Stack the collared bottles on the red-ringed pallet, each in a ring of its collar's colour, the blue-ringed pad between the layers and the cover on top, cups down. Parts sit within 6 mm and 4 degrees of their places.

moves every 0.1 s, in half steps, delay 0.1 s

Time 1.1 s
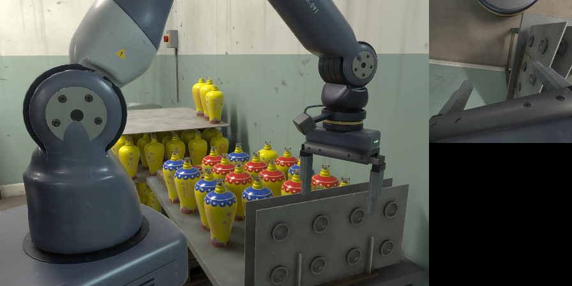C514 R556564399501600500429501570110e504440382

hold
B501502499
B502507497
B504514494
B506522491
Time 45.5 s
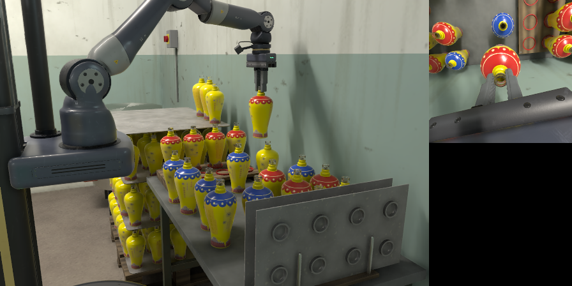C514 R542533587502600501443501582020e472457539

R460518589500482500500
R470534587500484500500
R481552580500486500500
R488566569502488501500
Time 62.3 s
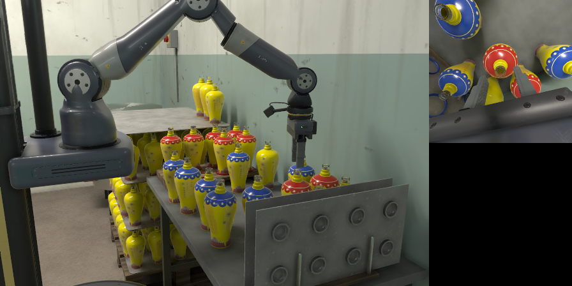C514 R561577499501600500500500600048e493469500

R498540499
R498528499
R498516499
hold
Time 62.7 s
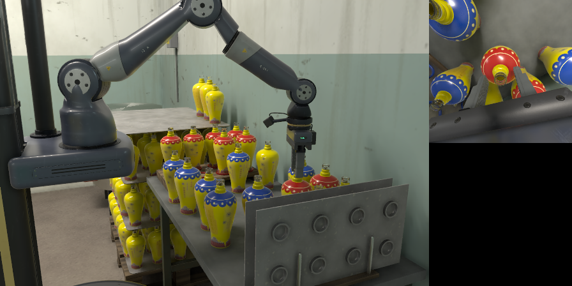C514 R561585499501600500500500600048e495473500

hold
R498498499500500500460
R498498499500500500460
R498498499500500500460
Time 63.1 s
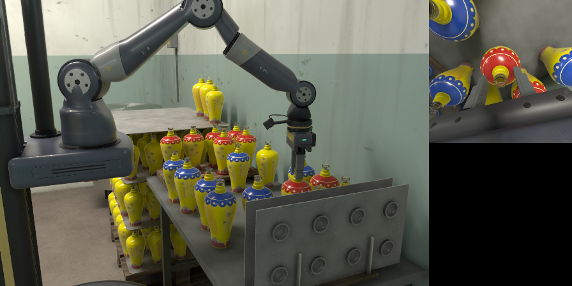C514 R561586499501600500500500600039e495473500

R498498499500500500466
hold
hold
R498496499
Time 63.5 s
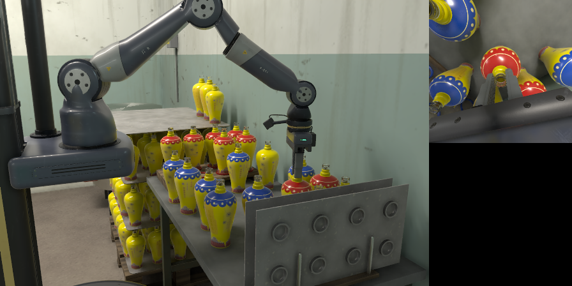C514 R561586499500600500500500600021e495473500

R496484501
R488468507
R467454524500496500500
R445446541500490500500
R431450556500486500500
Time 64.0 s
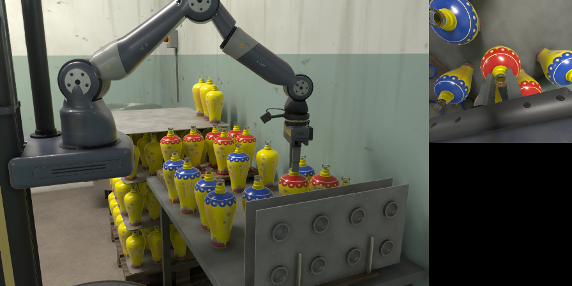C514 R556579503500600500498500600021e489464502

R423458564500486500500
R420468567500484500500
R421472572500480500500
R422478574500478500500
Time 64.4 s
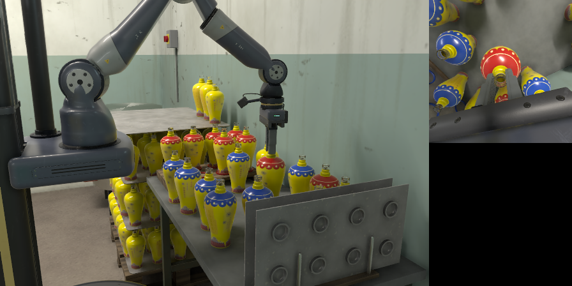C514 R540571517501600499486501599021e478451510

R423480577500478500500
R427482580502478501500
R430482583501476502500
R434484582499474502500
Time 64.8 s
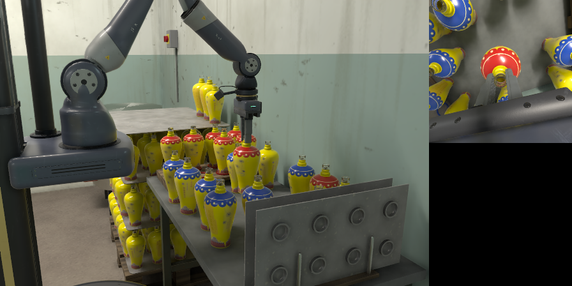C514 R524567535501600500469500595021e468445518

R436486584500472500500
R437486587502472501500
R441486588502472501500
R444486593500472500500
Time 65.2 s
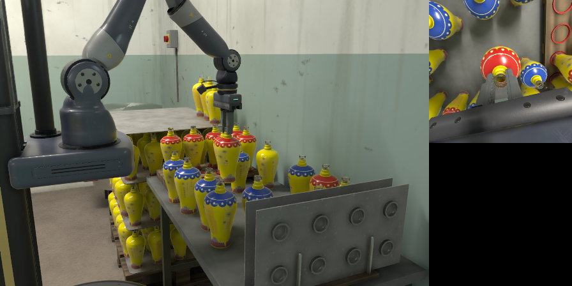C514 R510564554501600500450500586021e460442527

R448488594500472500500
R449492596502472501500
R452496595502474501500
R457502596500474500500
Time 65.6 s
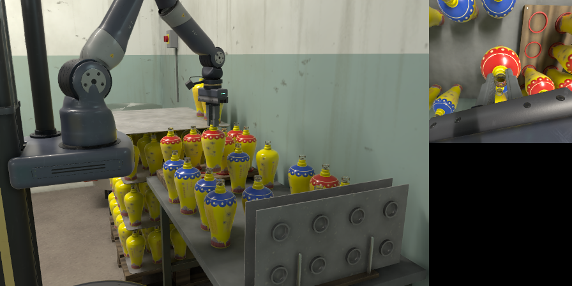C514 R499563576501600500432500574021e454444537

R460512595500476500500
R466526588502480501500
R473538576502484501500
R484540545500490500500
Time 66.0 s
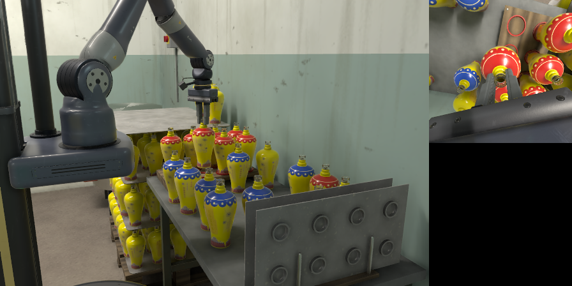C514 R491567596500600500421500561021e453451549

R493532519
R499516502
hold
hold
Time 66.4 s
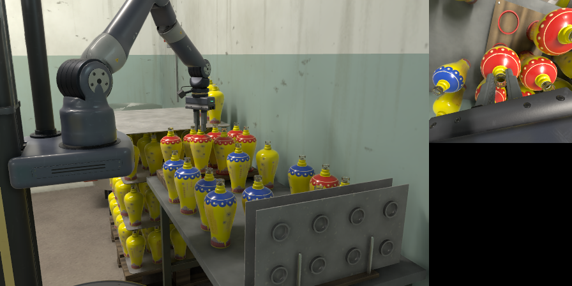C514 R490573601501600500419501559021e454454553

hold
hold
hold
R501496496
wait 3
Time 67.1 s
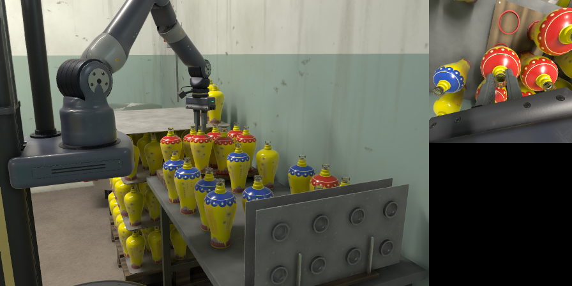C514 R490573600500600500419501559021e454454552

R499506498
R499514498
R499518498
R499516498
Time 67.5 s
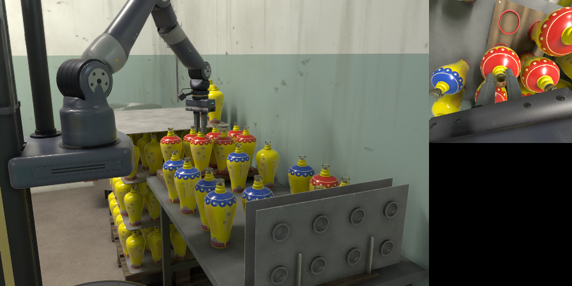C514 R490576600501600500419501559021e455455554

hold
R501500498
hold
hold
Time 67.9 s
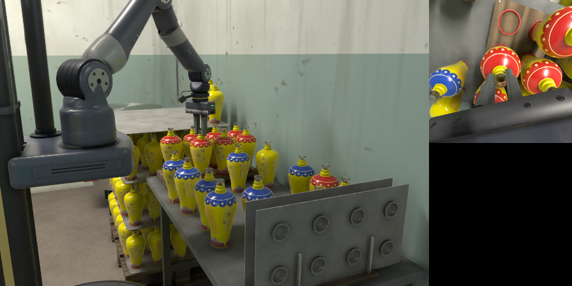C514 R490577600500600500419500559021e455456554

R501500498501500498527
hold
hold
R499498498
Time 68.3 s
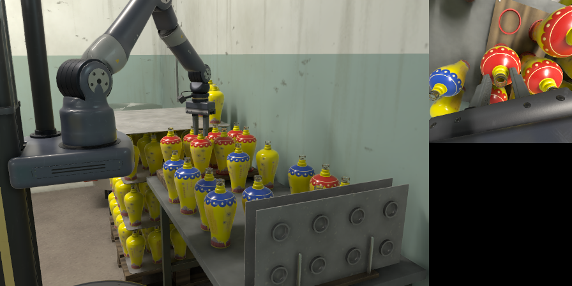C514 R490577600501600500419501559044e455456554

hold
hold
R501496498
R501482496
R504466493
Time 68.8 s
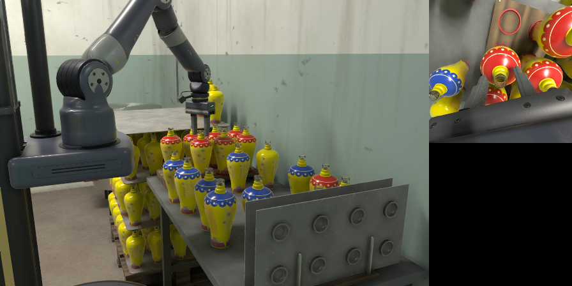C514 R490577600501600500419501559048e455455553

R520446479502506501500
R537434462502512501500
R556442445500518500500
R573464431500524500500
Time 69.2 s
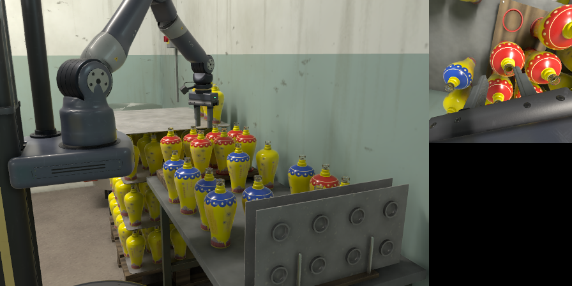C514 R496565595501600501423500564048e455449545

R581488424502526499500
R581500424502526499500
R581506424501524498500
R583508423501524496500
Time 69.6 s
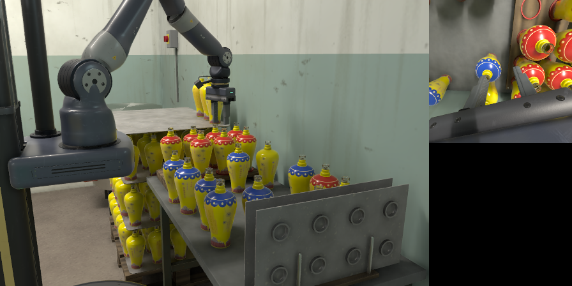C514 R513563578502600502437500578048e463449536

R582510425502524494500
R581508424502524494500
R583508423501524496500
R581510424501524496500
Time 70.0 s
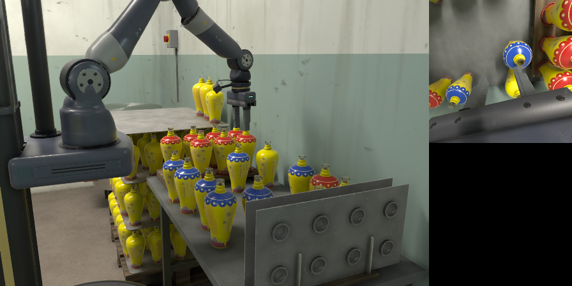C514 R531565561505600502452500588048e472452529

R583510423502524494500
R583508423502522494500
R581508424501520496500
R581508424501518496500
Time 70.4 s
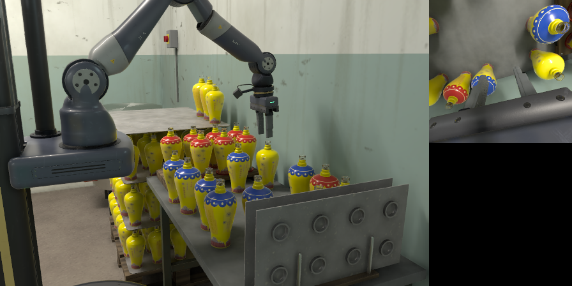C514 R549567544508600502468500595048e482458521

R581508424501518496500
R581510422501518498500
R581512424501518498500
R581514424499516498500
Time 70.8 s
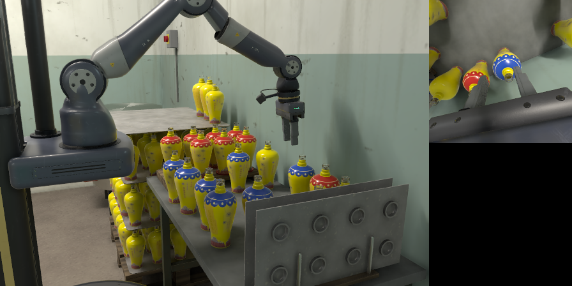C514 R567570527510600502481500598048e492468512

R578518428499514498500
R570522434501512498500
R545524454501510498500
R525522476
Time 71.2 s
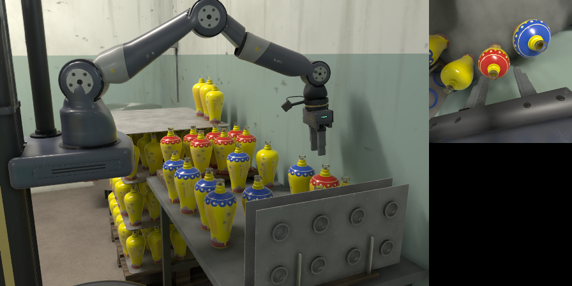C514 R583574512511599501492500600048e500483506

R510512492
hold
R498498499
hold
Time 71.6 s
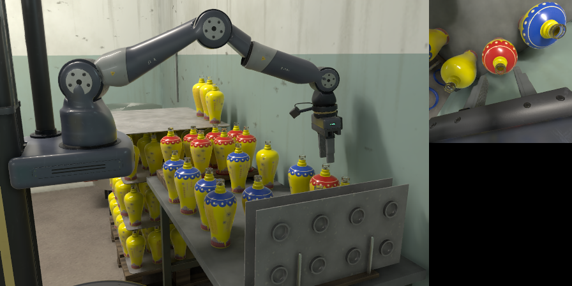C514 R585577510511599501493500600048e501485505

hold
hold
R498498501
hold
R498498501
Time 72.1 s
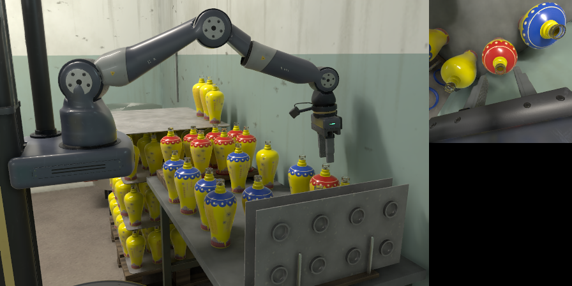C514 R585577511511599501493500600048e501485505

hold
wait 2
R498518499
R498538499
R498542499
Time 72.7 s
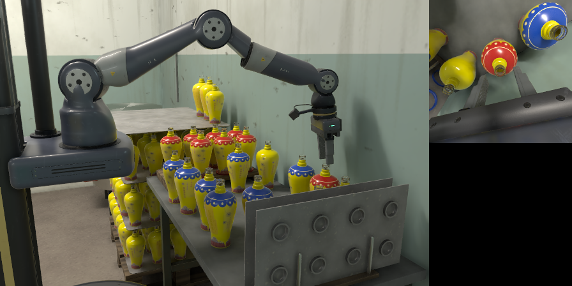C514 R585581511511599501493500600048e502487506

R498530499
R498514499
R498504499
hold
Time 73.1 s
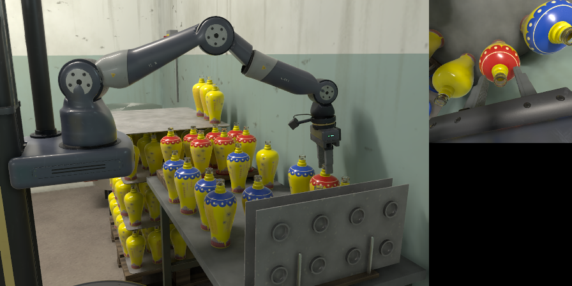C514 R585586511511599501493500600048e502489506

hold
R498498499500500500460
R498498499500500500460
R498498499500500500460
R500498500500500500465
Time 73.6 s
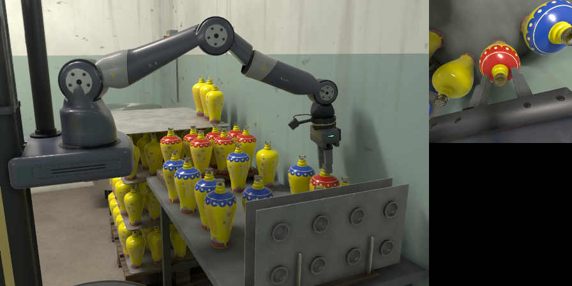C514 R585586511511599500493500600030e502490506

hold
R498498499
R498496499
R496484499
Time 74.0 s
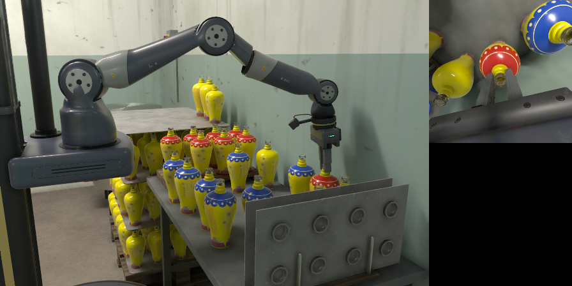C514 R585586511511599501493500600020e502490506

R492468500
R479444501
R462424504
R438420506500498500500
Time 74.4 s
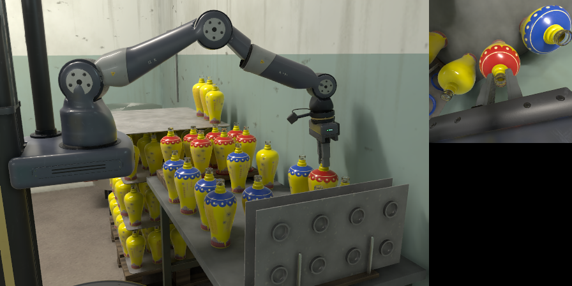C514 R582577511511599500493500600020e498478506

R421430510500496500500
R409442515500496500500
R404452518500496500500
R404460520499494502500
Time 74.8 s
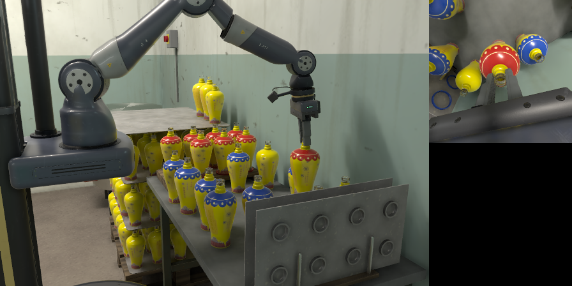C514 R564563514512599501490500600020e484458507

R402464525499492502500
R401470529500490500500
R402474532500488500500
R401474537499486502500
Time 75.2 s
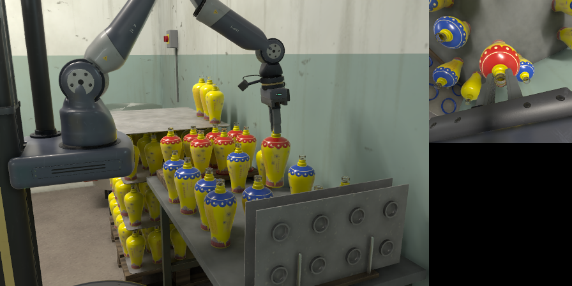C514 R543556520512599501484501599020e469444509

R404476542499486502500
R407480545502484501500
R408480548502482501500
R409480554500478500500
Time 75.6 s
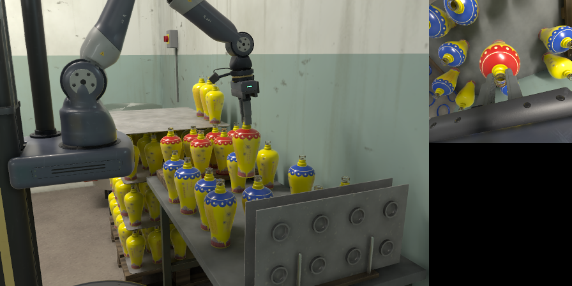C514 R523552530511599503472500596020e454435511

R414480558500476500500
R417480561499474502500
R418480565499472502500
R421480570502470501500
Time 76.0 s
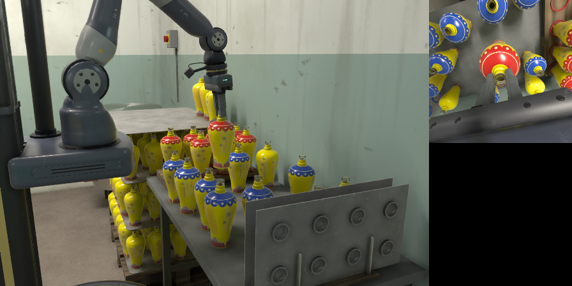C514 R504548543510599504455501589020e441431513

R424482575502468501500
R430488576500468500500
R431492581500468500500
R434500584501468502500
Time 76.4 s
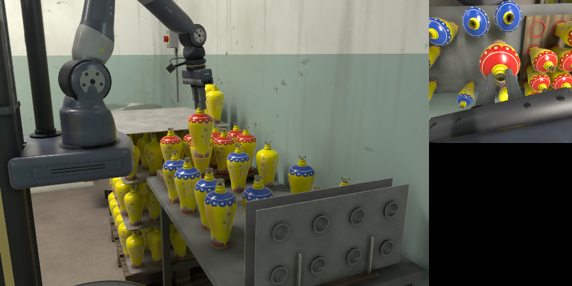C514 R488545560509599507435501576020e434430516

R440510585501468502500
R444524586500470500500
R449536582500474500500
R457556575502476501500
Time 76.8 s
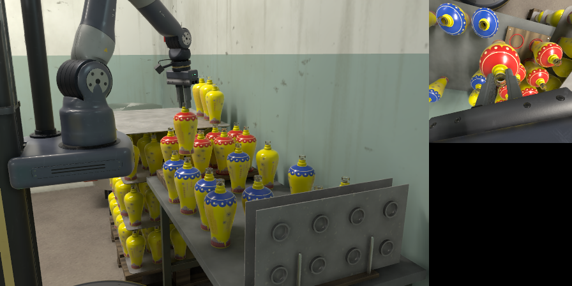C514 R475549579507599508420501559020e434432526

R466572563502482501500
R478580544500488500500
R486582529500492500500
R494562513
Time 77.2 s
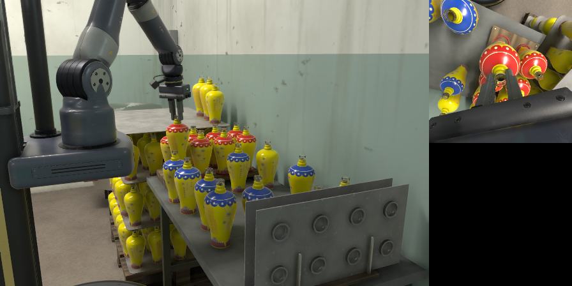C514 R468565591506599509413501549020e439440542

R499540504
R501518498
hold
hold
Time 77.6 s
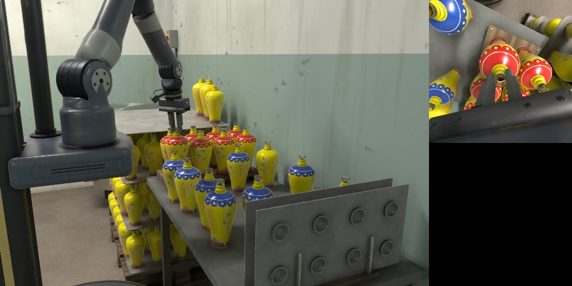C514 R467573592506599510413500548020e441443546

hold
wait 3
R501498496
hold
hold
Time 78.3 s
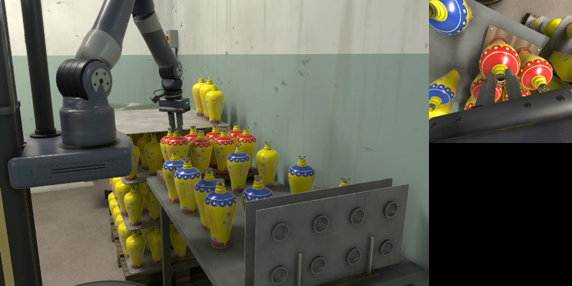C514 R468573592506599510413500549020e442443546

hold
R501506498
R500514500
R500518500
R499516498
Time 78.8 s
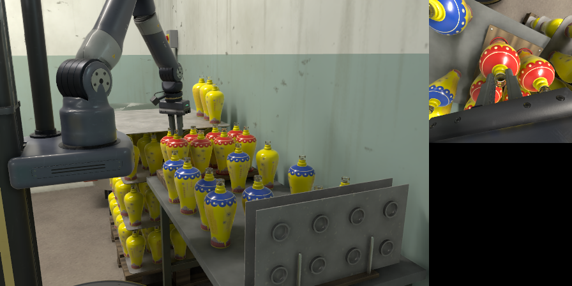C514 R468576592506599510413500549020e443445548

hold
hold
R501500498
hold
R501500498500500500528
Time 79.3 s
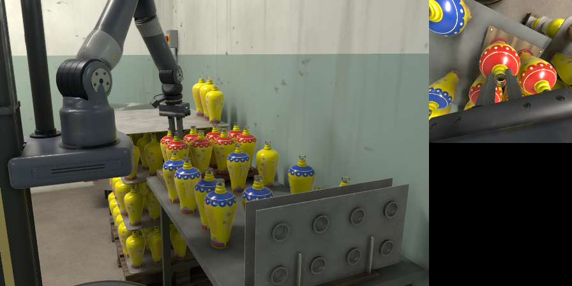C514 R468577592506599510413500548020e443446549

hold
hold
hold
hold
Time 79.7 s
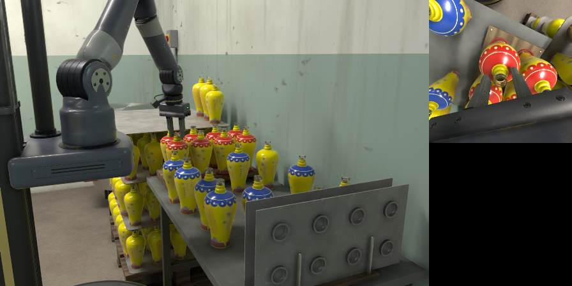C514 R468577592506599509413500548047e443446549

hold
R501496498
R501484498
R504468493
R513446476500504500500
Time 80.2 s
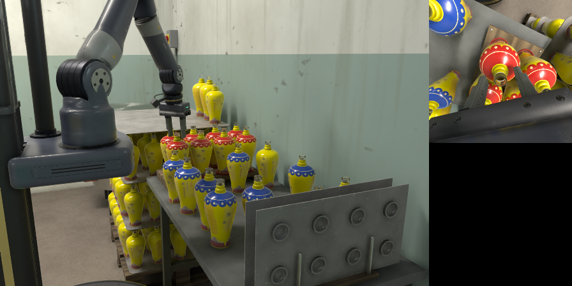C514 R468575592506599509413500548048e442444547

R526430457500510500500
R541438434502516501500
R552458417502520501500
R557478410501522498500
